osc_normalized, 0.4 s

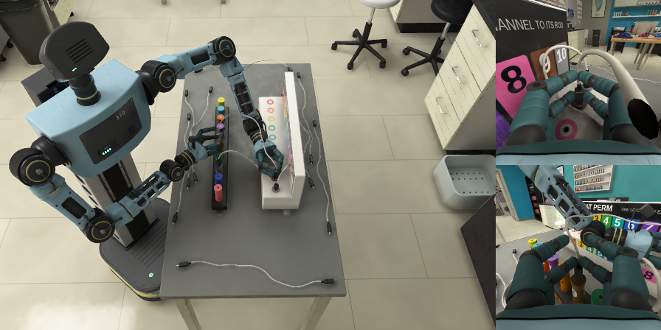R 237 317 170, 8 100 0, 100 -8 0, 24, tips 19 -20 131, 19 20 131, -19 9 128, -19 -8 128. L 487 348 129, 87 -49 -7, -50 -87 -2, 0, tips 18 6 128, 19 -8 129, -19 -11 131, -19 13 130. Base. Camera 922 -341 1306, -37 45 -82, 78 63 0

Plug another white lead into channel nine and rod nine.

[-0.004, 0.001, -0.067, 0.000, 0.000, 0.000, 0.58, 0.000, 0.000, 0.000, 0.000, 0.000, 0.000, 0.000, 0.000, 0.000, 0.000, 0.000, 0.000, 0.000, 0.000, 0.000, 0.000, 0.000, 0.000, 1.00, 0.000, 0.000, 0.000, 0.000, 0.000, 0.000, 0.000, 0.000, 0.000, 0.000, 0.000, 0.000, 0.000, 0.000, 0.000]
